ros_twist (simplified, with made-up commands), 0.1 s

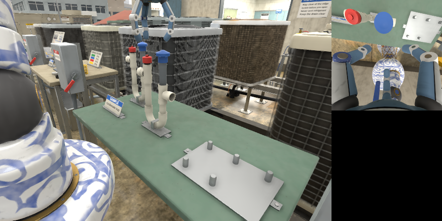R 456 52 378, -1 0 -100, -51 -86 1, 79, tips 0 -47 146, 41 24 147, -41 24 146. Base. Camera 12 -348 413, 72 55 -43, 61 -79 1

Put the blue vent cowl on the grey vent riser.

finished: true
